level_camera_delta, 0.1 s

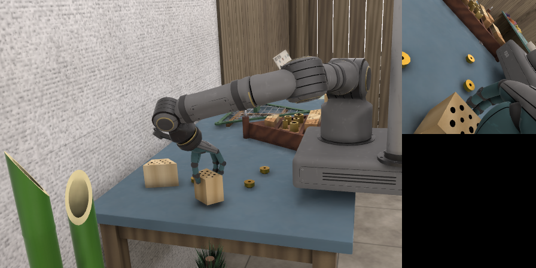R -15 418 1017, 0 100 -1, 83 1 56, 41, tips 13 11 104, 20 65 105, 5 65 105. Base. Camera 491, -2 28 96, 100 8 0

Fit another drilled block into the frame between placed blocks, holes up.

R525462542500509499485t501522495i499488498m499488497
